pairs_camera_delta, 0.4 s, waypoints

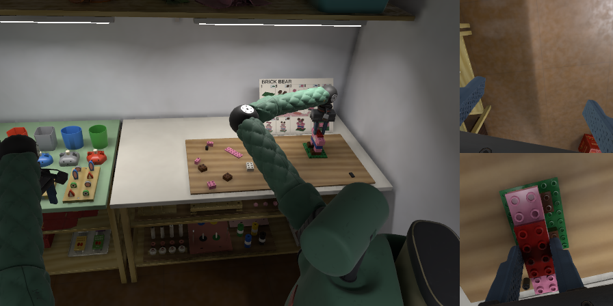R 444 -104 1817, -5 81 59, -99 2 -11, 31. L -516 168 997, -5 81 58, -18 56 -81, 110. Base. Camera 1071, 6 -81 -58

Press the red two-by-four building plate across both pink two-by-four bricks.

R: position x=-1 y=+14 z=+8 rotation rx=-0.5 ry=-0.1 rz=+0.2 grip=-31 | L: position x=+0 y=+0 z=+1 | base forward=+0 left=+0 turn_left=+0.0
